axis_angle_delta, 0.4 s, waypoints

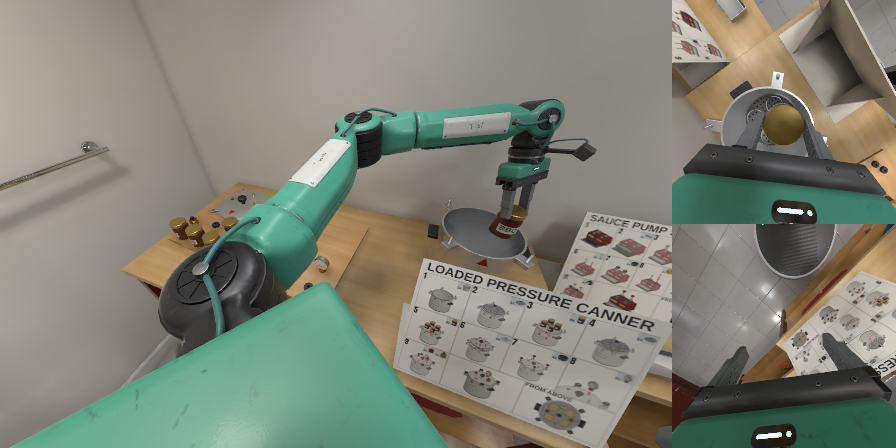R 398 -149 1146, 0 0 -100, 0 100 0, 110. L 716 202 1109, -5 -31 -95, -99 14 1, 56. Base. Head 57 41. Camera 102 71 1454, 40 63 -66, 84 -54 0

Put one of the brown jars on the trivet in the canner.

right position: 0.0 0.0 0.0; rotation: 0.89 -0.46 0.02 0.1
left position: 2.2 -1.3 -9.0; rotation: 0.10 -0.99 0.14 0.4; gripper: 4.6
base: 0.0 0.0 0.0
head: -0.1 0.0
